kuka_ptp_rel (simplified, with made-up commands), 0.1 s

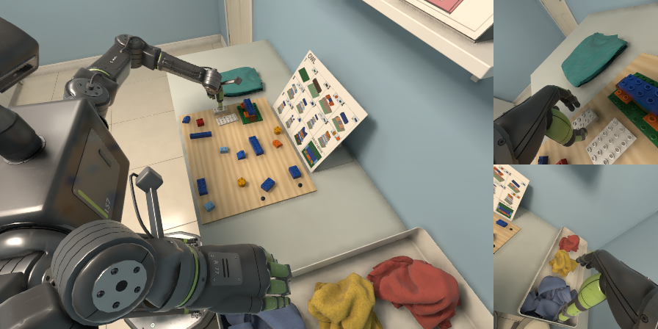R joints 3 124 27 128 -74 64 -128, 370 -261 414, 0 0 -100, 100 0 0, 96, tips 15 -12 123, 21 106 124, 4 106 125, -13 107 122, -28 104 102. L joints 54 81 -78 95 45 -79 115, 382 582 65, 1 0 -100, -3 -100 0, 43, tips 15 -18 125, 24 -76 125, 6 -76 125, -10 -40 66, -22 -39 60. Torso joints 436. Base. Camera 377 -349 820, 7 59 -80, 99 -16 -3

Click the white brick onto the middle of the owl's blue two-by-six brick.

R: PTP_REL {A1 0.05, A2 0.04, A3 0.07, A4 -0.11, A5 0.15, A6 0.09, A7 -0.11}
L: PTP_REL {A1 3.57, A2 -0.67, A3 -4.01, A4 -0.89, A5 1.36, A6 -1.04, A7 2.59}
L: GRIP(43.3)
SET_torso({t1 -0.9})
